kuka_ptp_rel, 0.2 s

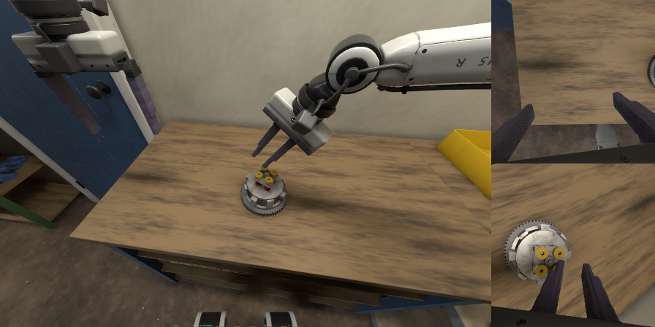R joints 121 37 -113 111 -70 52 105, 463 -44 158, 21 41 -89, 56 69 45, 29. L joints 139 42 -125 90 -56 93 -143, 462 269 251, 0 0 -100, 0 -100 0, 128. Torso joints 305. Base. Head 0 46. Camera 151 0 456, 70 0 -72, 0 -100 0

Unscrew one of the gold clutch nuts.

R: PTP_REL {A1 1.30, A2 -4.65, A3 -2.26, A4 -5.10, A5 5.82, A6 3.71, A7 15.38}
L: PTP_REL {A1 -0.08, A2 0.03, A3 -0.04, A4 0.10, A5 -0.06, A6 -0.13, A7 0.03}
SET_torso({t1 1.0})
